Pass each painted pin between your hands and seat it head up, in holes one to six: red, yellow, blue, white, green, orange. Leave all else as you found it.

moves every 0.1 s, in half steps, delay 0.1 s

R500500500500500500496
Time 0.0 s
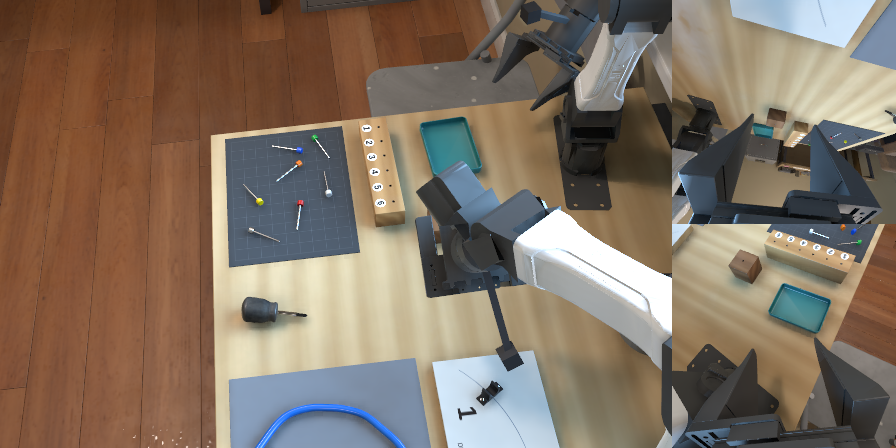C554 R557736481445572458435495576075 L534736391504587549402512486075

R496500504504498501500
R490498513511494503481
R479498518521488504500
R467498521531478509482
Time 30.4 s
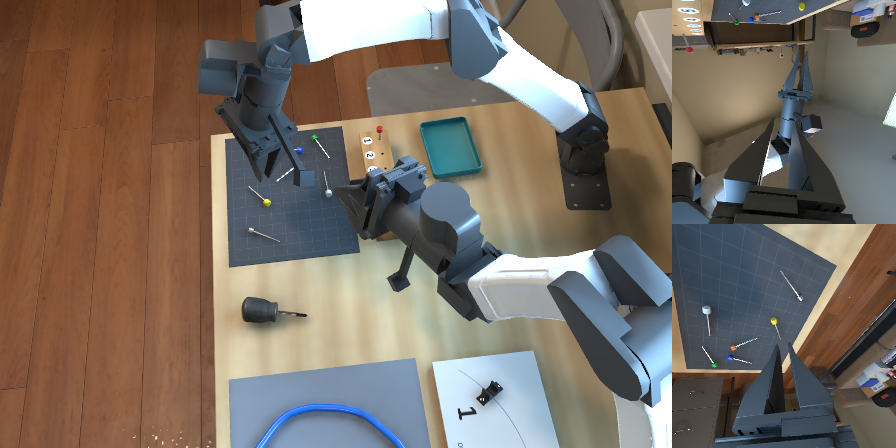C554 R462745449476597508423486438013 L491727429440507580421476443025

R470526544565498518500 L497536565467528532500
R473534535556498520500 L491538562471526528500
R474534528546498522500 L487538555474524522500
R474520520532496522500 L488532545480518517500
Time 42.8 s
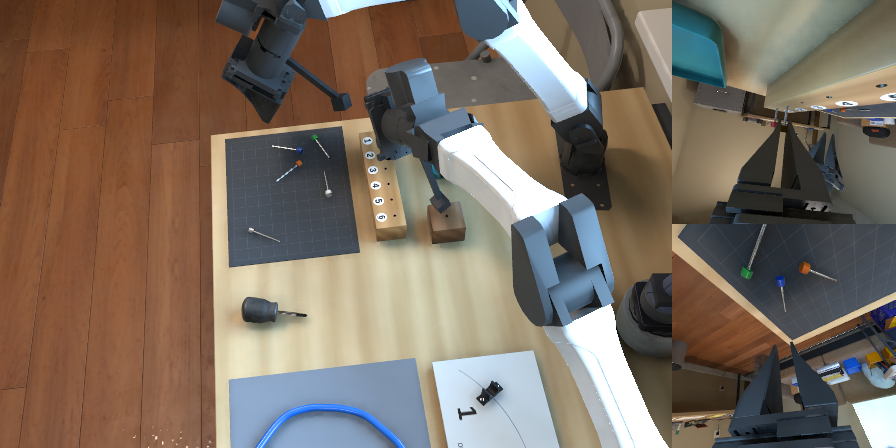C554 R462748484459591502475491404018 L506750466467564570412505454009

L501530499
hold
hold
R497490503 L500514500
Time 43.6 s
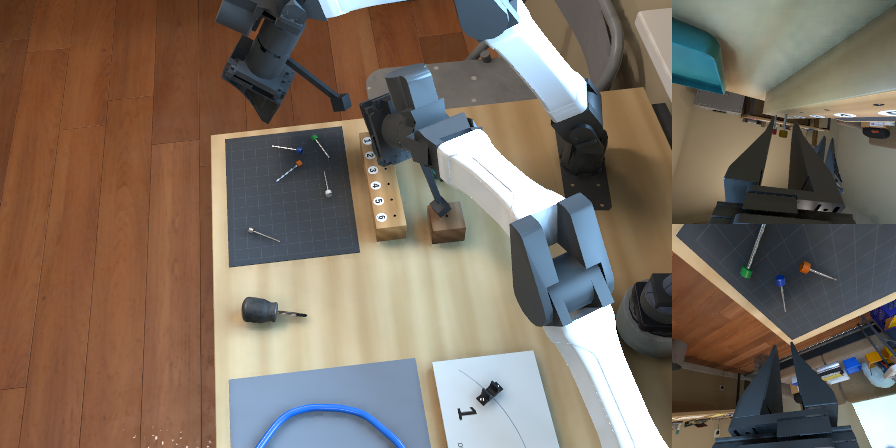C554 R462748484458591502475491404018 L506752466467564569412505453025

R497478491515504533500 L490400482510500510500
R500484486519512531500 L482396464514498517500
R504496479520516523500 L478394438518498527500
R509510472520516514500 L473398412521500536500
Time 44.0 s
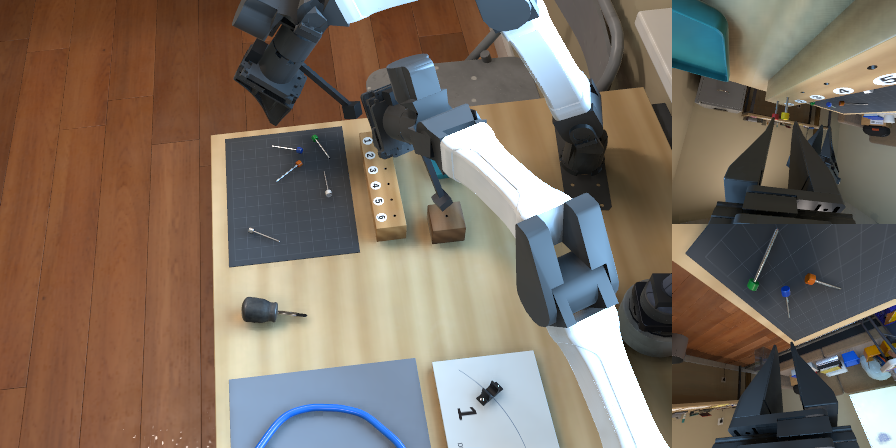C554 R465750483452588506475493403018 L506745464466563570412504453025

R506518475514514509500 L464414392518500541500
R503522483510510504500 L460430385512500544500
R503532494506508500500 L461448392508500540500
R501538501503506497500 L470464406503500534500
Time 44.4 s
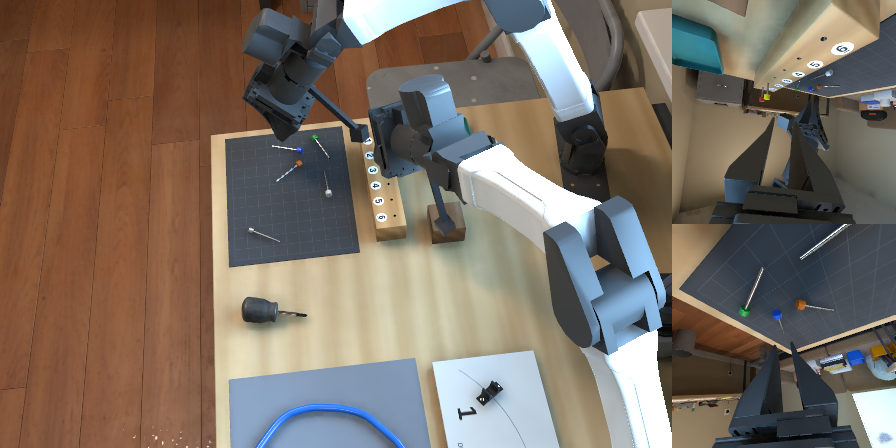C554 R467754478452587513472498404018 L505738448460557572411496454025

R500538503 L478474435501500524500
R503538500501502496500 L485480462501500516500
hold
R504534499
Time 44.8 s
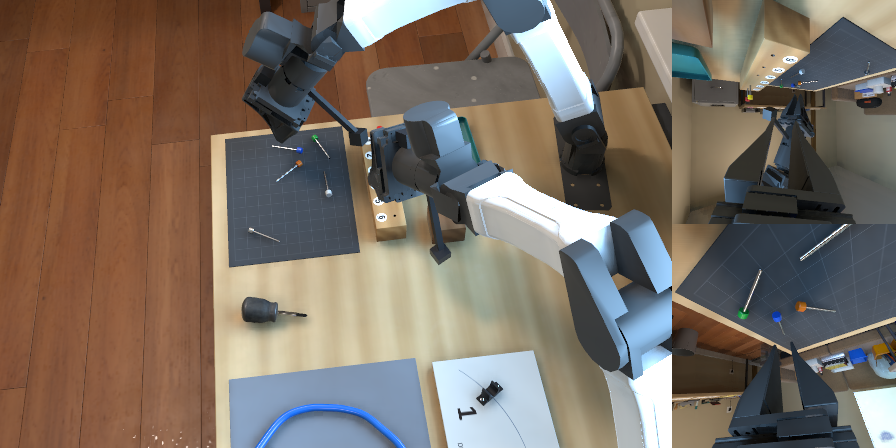C554 R467755478452586514471499404018 L503738439456555571412488454025

hold
hold
R500528503 L494482494
R497534506 L497484497503500503500
R494546508501502499500 L499486499
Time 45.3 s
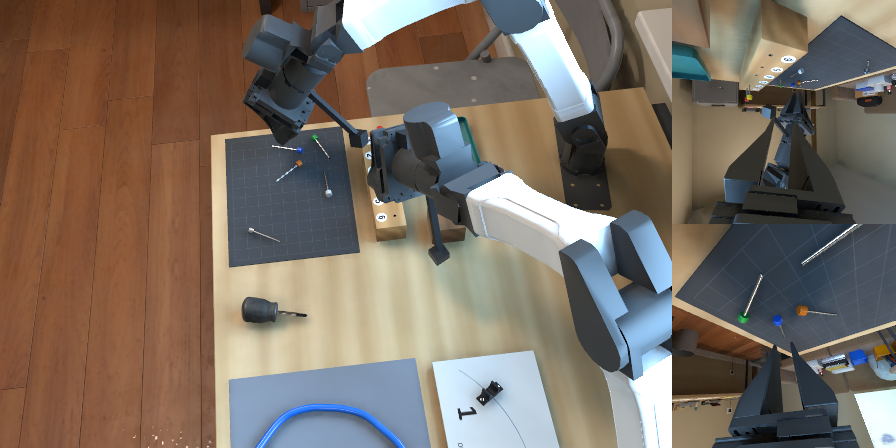C554 R467756478452587514471499404018 L503738439455554571412487454025

R493554513
R493556513503502497500
R496554510 L499486499
R500546508
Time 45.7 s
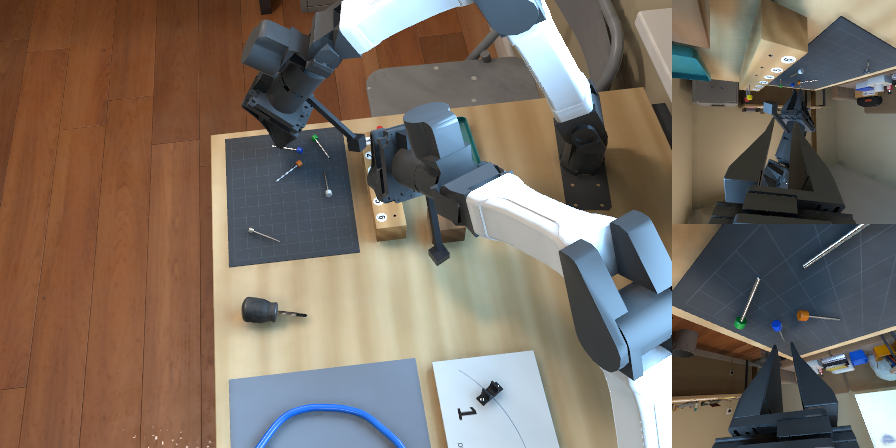C554 R466759479452587514470499405018 L503738439456554571412487455025

R503538506501502496500
hold
R506528506501500496482
hold
